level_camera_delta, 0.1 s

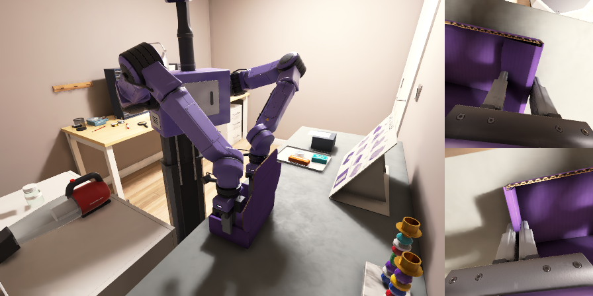R 8 484 509, 0 100 -1, 52 1 85, 9. L 109 484 678, -6 99 -11, 52 12 85, 39. Base. Camera 535, -1 41 91, 100 2 0

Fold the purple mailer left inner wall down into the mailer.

R501502500500500500497 L503529503510500494491 B500500500
